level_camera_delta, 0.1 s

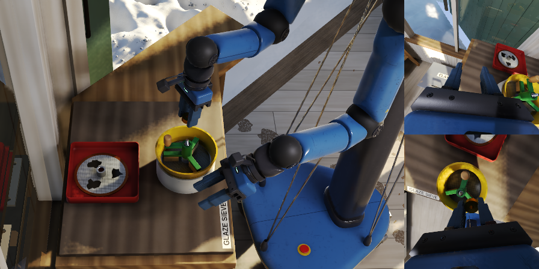R 40 1308 1150, -10 99 -5, -55 -1 84, 31. L 77 1304 902, -81 55 -19, -23 0 97, 43. Camera 1507, 4 77 64, 100 -6 0

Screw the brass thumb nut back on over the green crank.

R501508472505491491469 L500500500
